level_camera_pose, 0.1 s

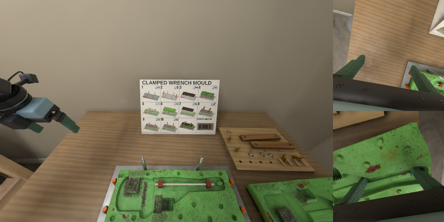R 613 468 77, 0 100 -1, 100 0 -1, 109. L -354 273 237, 0 98 22, 100 0 0, 110. Base. Head 0 40. Camera 513, 0 64 77, 100 0 0
R653617269500600499600500499109 L411568309500598522600500500110 B500500500 E500500

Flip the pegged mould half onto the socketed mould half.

R654618270500600499600500499110 L412568310500598522600500500110
